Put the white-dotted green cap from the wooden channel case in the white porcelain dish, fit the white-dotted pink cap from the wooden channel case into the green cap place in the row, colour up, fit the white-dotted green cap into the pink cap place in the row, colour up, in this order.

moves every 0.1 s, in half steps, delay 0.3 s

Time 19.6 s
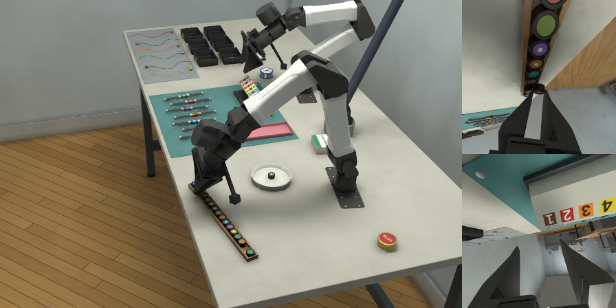C534 R508725723418556487520506402075 L475747565448578535419469450019

L498490500
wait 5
L504492506504492498500
L511494511508490495500
L519496516511494491500
L523498520511500491500
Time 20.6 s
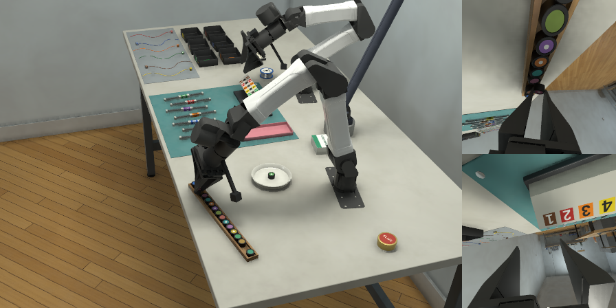C534 R508725723418556487520506402075 L476747565449579533420470448019

L526500520509506491500
L524498522
L519496518506502494500
L513496513506496494500
L509502507509486493500
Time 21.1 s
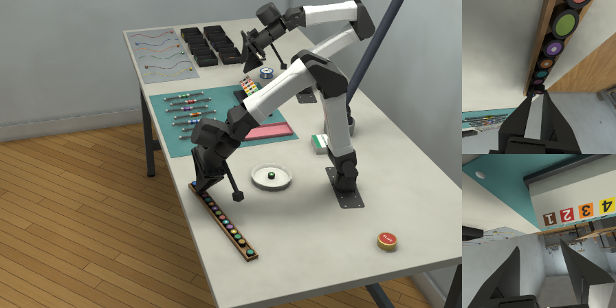C534 R508725723418556487520506402075 L477748566451580534420475445019

L508510505513474489500
L506518502515464485500
L502524498515460483500
L500526498515458485500
L498528498513458485500
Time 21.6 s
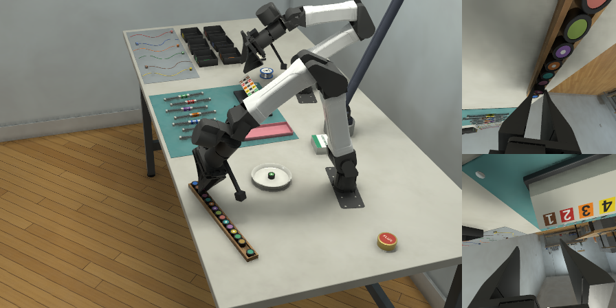C534 R508725723418556487520506402075 L479748567452580535421478443019

L496526498513460487500
L496522498513464489500
L496524498511470489500
L496524498507476491500
L498524498505482492500
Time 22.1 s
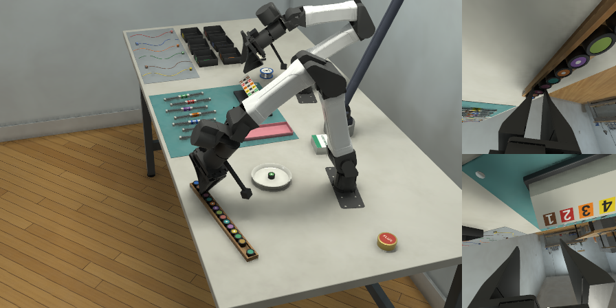C534 R508725723418556487520506402075 L479749567450581532434490425019

hold
hold
hold
hold
hold
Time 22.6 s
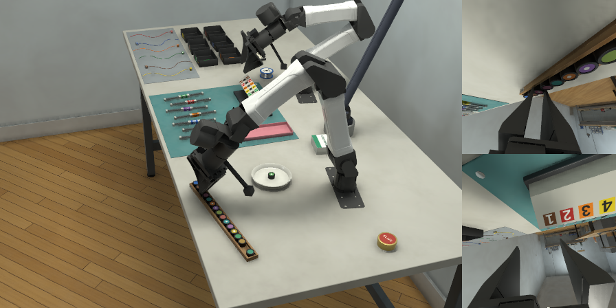C534 R508725723418556487520506402075 L479750567449580531442494419019

L498522498498496496510
L498522498498498496508
hold
hold
L504506502502496496500
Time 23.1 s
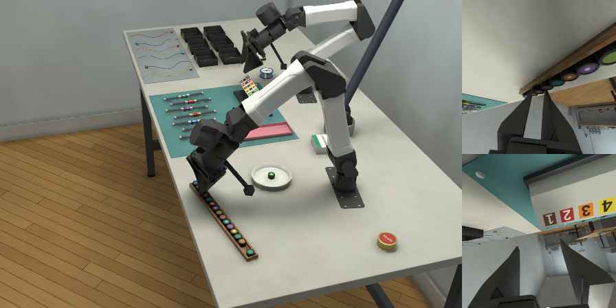C534 R508725723418556487520506402075 L478749567448580530443494418028

L503474508504494502500
L509452515509496507504
L518438524515506509500
L543430534521518514500
L578430548525530518500
L608448553525534514500
L622474550523532508500
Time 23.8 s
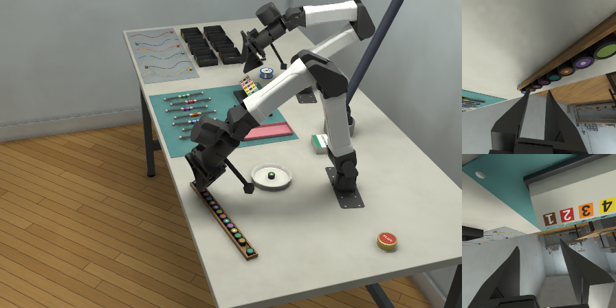C534 R508725723418556487520506402075 L478746568446578531444494417031

L616490549520530502500
L607500547516528499500
L613508547512528495500
L630510550507530491500
L642508551499532486500
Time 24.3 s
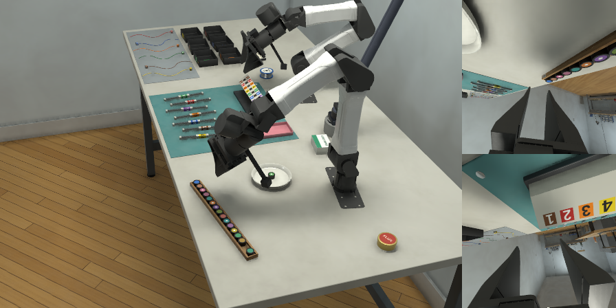C534 R508725723418556487520506402075 L494738575446570548432498427031

L647508550489534483500
L639512549483534483500
L625522548479536482500
L609536543479532480500
L592546531482526478500
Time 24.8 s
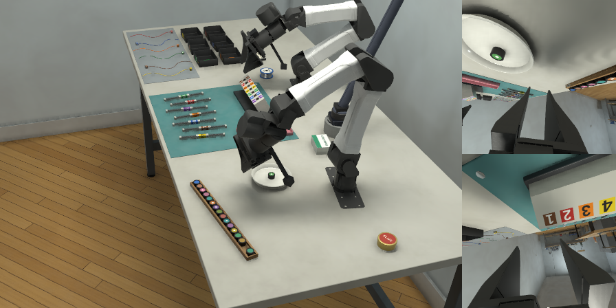C534 R508725723418556487520506402075 L512738581456572554423500436031

L573546518485518481500
L550536508489512485500
L532522501
hold
hold
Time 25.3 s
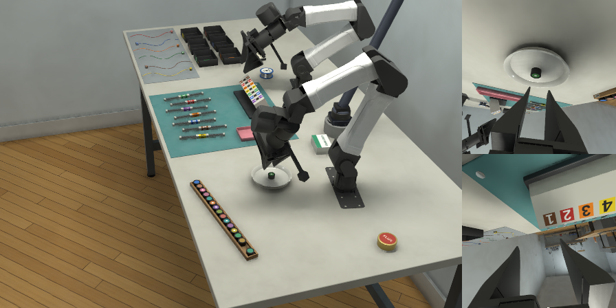C534 R508725723418556487520506402075 L527743589471579554414503450031

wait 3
L504516496492506495500
L498526496490510495500
L498534496489512491500
L500540498489514489500
L498534498489512493500
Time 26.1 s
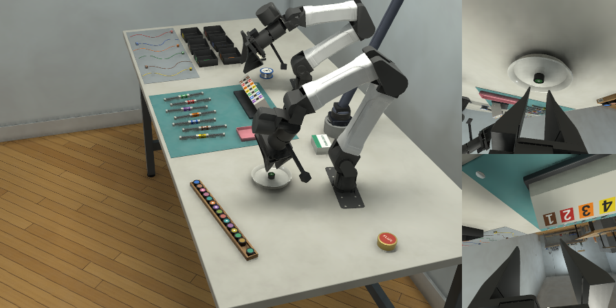C534 R508725723418556487520506402075 L528744589473581553413503451031

L496524500490510497500
L494516498
hold
hold
hold
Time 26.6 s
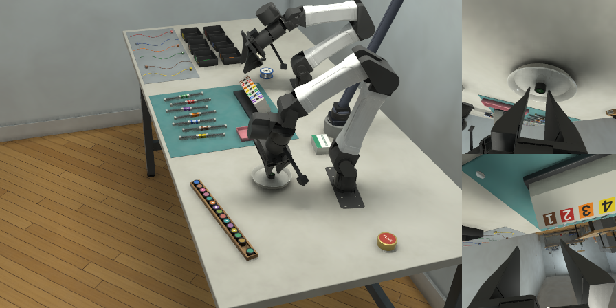C534 R508725723418556487520506402075 L529749590481584551411508455031

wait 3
L498508498496504500496
hold
L498508498496504500496
hold
L496506500498504502496
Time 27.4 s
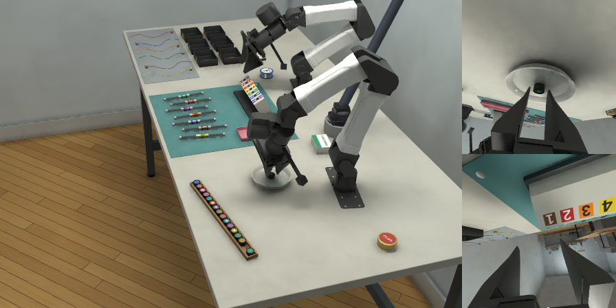C534 R508725723418556487520506402075 L529750589481584551411507456027

hold
L496506500498504502496
hold
L500498498498498502496
L506484498498490502500
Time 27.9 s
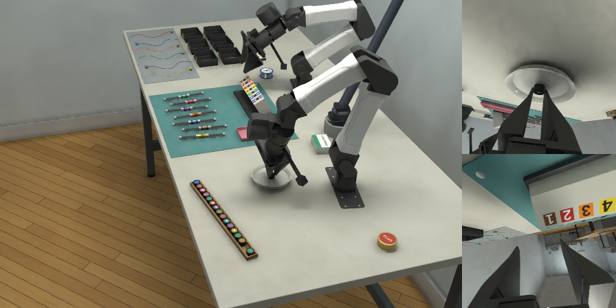C534 R508725723418556487520506402075 L529750589482584551411507456020

L512470503500488504500
L513458507501488508500
L511446509507498515500
L500436506510508521500
L483436485516512525500
L462440445522508532500
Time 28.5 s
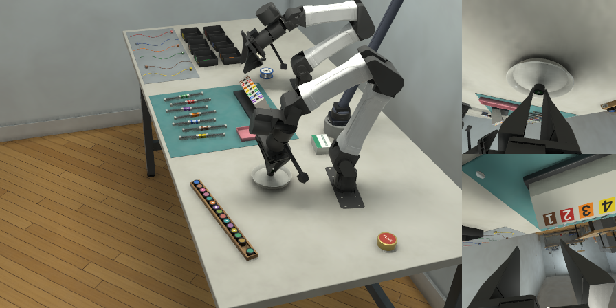C534 R508725723418556487520506402075 L528746589476583550412503452020

L443448403521500536500
L440466375521496536500
L444484369517496533500
L448490368513498533500
L445492363507498533500
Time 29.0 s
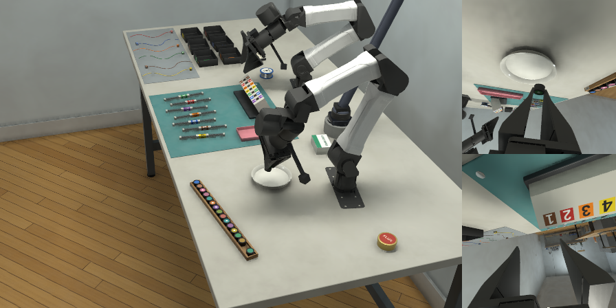C534 R508725723418556487520506402075 L523738577461575554415494448020

L441494355498498530500
L440496351488496525500
L442502349480494519500
L444504347475490512500
L444504341469486510500
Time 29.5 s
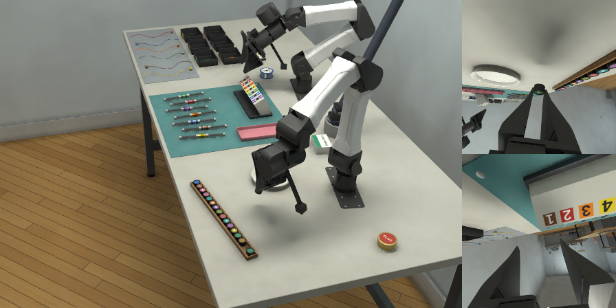C534 R508725723418556487520506402075 L516739554450568553420487441020

L443504333463484507500
L445504327457484505500
L453508334458484503500
L468518351462484501500
L491534387474484496500
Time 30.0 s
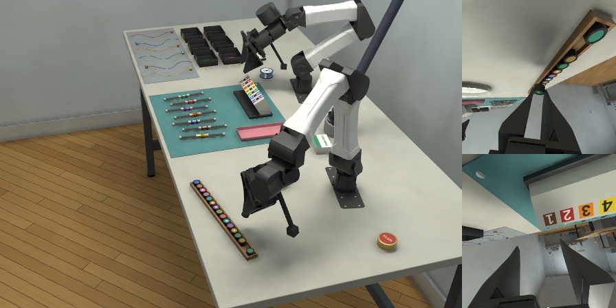C534 R508725723418556487520506402075 L507739526442571540426473439020

L520552429489486491500
L531554462499488490500
L528542480
L521534490503494492500
hold
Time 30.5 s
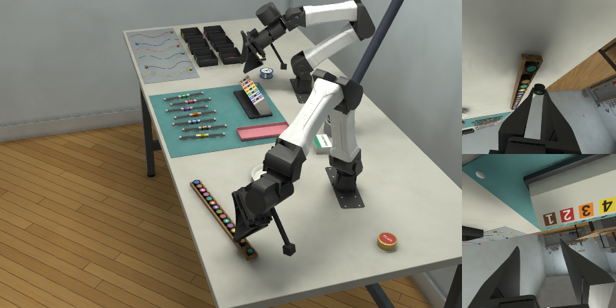C534 R508725723418556487520506402075 L504742510440575526429465438020

L512524497502496494500
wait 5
L510522501501492486500
L511524507500488480500
L513524513502488476500
L515524517502488474500
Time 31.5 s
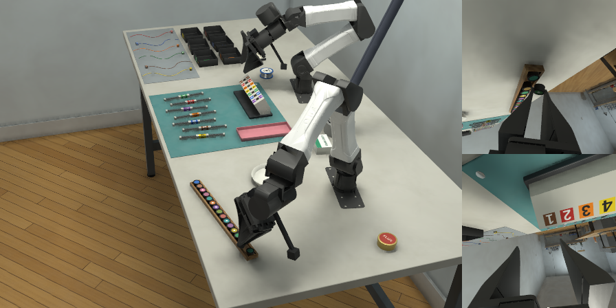C534 R508725723418556487520506402075 L506744509440576525430466437020

L516522523506490476500
L524522524508492477500
L528520522510492479500
L530518522510492481500
L523516518511490485500
